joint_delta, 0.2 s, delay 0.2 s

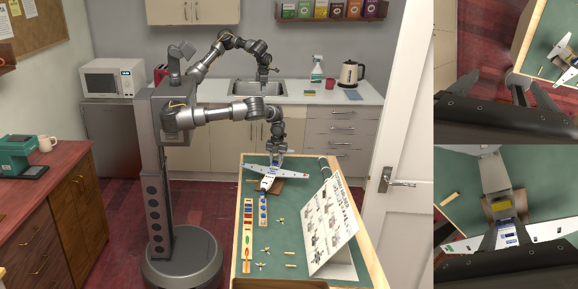R joints 98 -4 -124 70 -60 19 -84, 581 -36 114, -1 0 -100, 94 -33 -1, 36. L joints 138 35 -133 96 -75 36 141, 524 355 383, 0 0 -100, 0 -100 0, 110. Torso joints 815. Base. Camera 377 -1685 1080, -6 88 -46, 100 6 -2

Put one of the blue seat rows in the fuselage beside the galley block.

R486498494492508492498494 L500500500499500500500500 B500500500
